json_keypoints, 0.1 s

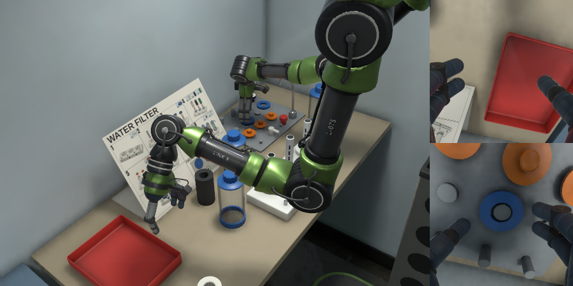R 650 -238 847, -1 2 -100, -42 91 2, 66, tips 0 -42 145, 12 40 147, -12 41 147. L 432 410 970, 1 -4 -100, -16 99 -4, 79, tips 0 49 146, 12 -48 147, -12 -48 147. Base. Camera -190 897 1774, 53 -59 -60, -77 -63 -6
{"right": {"points": [650.8, -240.1, 967.1, 667.9, -276.6, 846.2, 631.8, -198.5, 848.1], "thumb": [0.0, -42.3, 145.2], "index": [11.5, 40.4, 146.8], "middle": [-11.5, 41.2, 146.9]}, "left": {"points": [431.2, 414.8, 1089.9, 423.9, 459.0, 968.0, 440.2, 361.2, 972.0], "thumb": [0.0, 48.5, 145.7], "index": [11.5, -47.9, 146.8], "middle": [-11.5, -47.9, 146.8]}, "base": [0.0, 0.0, 0.000]}

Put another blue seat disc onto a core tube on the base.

{"right": {"points": [651.2, -239.1, 946.2, 668.4, -275.7, 825.2, 632.2, -197.4, 827.2], "thumb": [0.0, -42.7, 145.2], "index": [11.5, 40.7, 146.8], "middle": [-11.5, 41.5, 146.9]}, "left": {"points": [431.3, 414.9, 1089.8, 424.0, 459.2, 967.9, 440.3, 361.1, 971.9], "thumb": [0.0, 48.8, 145.7], "index": [11.5, -48.0, 147.0], "middle": [-11.5, -48.0, 147.0]}, "base": [0.1, 0.0, 0.000]}
